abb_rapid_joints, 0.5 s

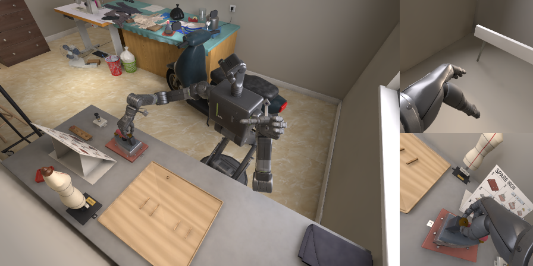R joints 54 53 -22 97 56 -88 13, 549 -380 172, 1 -3 -100, 99 10 1, 9, tips 13 29 124, 20 62 125, 6 44 70, -10 42 62, -21 40 56. L joints 70 31 0 131 -3 -64 91, 412 309 663, 84 -32 44, 0 -81 -59, 96, tips 15 12 123, 21 -106 124, 4 -106 125, -13 -107 122, -28 -104 102. Torso joints 246. Base. Camera 871 462 1088, -51 -44 -74, -67 74 3
T_ROB_R: MoveAbsJ [54.3,53.2,-21.8,97.1,55.9,-87.7,12.8], vmax, fine, tool0;
T_ROB_R: g_MoveTo 8.5;
T_ROB_R: Set_thumb [13.0,29.4,124.4];
T_ROB_R: Set_index [19.9,62.1,125.4];
T_ROB_R: Set_middle [6.4,43.8,69.5];
T_ROB_R: Set_ring [-9.7,41.9,61.8];
T_ROB_R: Set_little [-21.1,40.4,55.6];
T_ROB_L: MoveAbsJ [69.7,31.1,-0.4,131.4,-2.8,-64.0,90.5], vmax, fine, tool0;
T_ROB_L: g_MoveTo 96.0;
T_ROB_L: Set_thumb [15.0,12.0,123.1];
T_ROB_L: Set_index [21.1,-105.7,124.2];
T_ROB_L: Set_middle [4.0,-106.2,125.3];
T_ROB_L: Set_ring [-12.6,-106.9,121.5];
T_ROB_L: Set_little [-28.1,-104.4,102.2];
Set_torso [245.9];
Set_base [0.0,0.0,0.0];

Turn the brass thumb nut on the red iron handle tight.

T_ROB_R: MoveAbsJ [54.3,53.3,-21.8,97.2,55.9,-87.8,12.9], vmax, fine, tool0;
T_ROB_R: g_MoveTo 14.9;
T_ROB_R: Set_thumb [17.5,25.5,123.5];
T_ROB_R: Set_index [14.6,67.0,124.7];
T_ROB_R: Set_middle [6.3,43.7,69.6];
T_ROB_R: Set_ring [-9.8,41.8,61.1];
T_ROB_R: Set_little [-21.6,40.5,55.9];
